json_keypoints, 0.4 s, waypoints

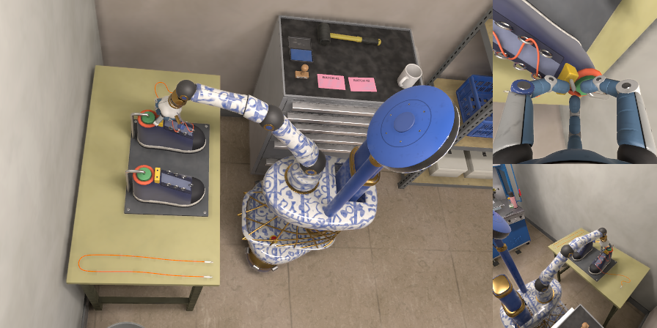R 702 -102 217, 37 -5 -93, 93 6 36, 19, tips 0 -17 133, 15 9 133, -15 9 133. Base. Camera 627 930 1962, -14 -44 -89, -99 -2 17
{"arm": {"points": [657.9, -95.8, 328.2, 683.6, -103.2, 209.6, 719.9, -100.9, 223.7], "thumb": [0.0, -17.3, 132.5], "index": [15.3, 9.0, 132.8], "middle": [-15.2, 8.6, 132.6]}, "base": [0.0, 0.0, 0.000]}

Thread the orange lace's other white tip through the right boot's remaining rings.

{"arm": {"points": [649.6, -96.7, 358.1, 675.3, -104.0, 239.5, 711.5, -101.8, 253.7], "thumb": [0.0, -17.2, 132.5], "index": [15.5, 8.7, 132.9], "middle": [-15.1, 8.4, 132.6]}, "base": [0.1, 0.0, 0.000]}
